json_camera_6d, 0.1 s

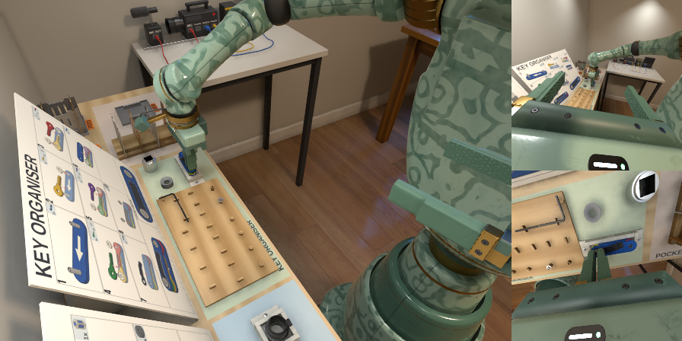R -154 -18 786, -1 72 69, -52 -60 61, 5. L 176 1 326, -67 -46 58, 74 -36 57, 110. Base. Camera 577, 1 -73 -69
{"right": {"position": [-0.154, -0.018, 0.786], "rotation": [-0.854, 0.351, -0.383, -0.519, -0.596, 0.612], "gripper": 0.005}, "left": {"position": [0.176, 0.001, 0.326], "rotation": [0.059, -0.811, -0.582, 0.740, -0.356, 0.571], "gripper": 0.110}, "base": [0.000, 0.000, 0.000]}

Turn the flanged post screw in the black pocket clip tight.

{"right": {"position": [-0.153, -0.017, 0.786], "rotation": [-0.996, 0.053, -0.076, -0.091, -0.691, 0.717], "gripper": 0.000}, "left": {"position": [0.176, 0.001, 0.326], "rotation": [0.059, -0.811, -0.582, 0.740, -0.355, 0.571], "gripper": 0.110}, "base": [0.000, 0.000, 0.000]}
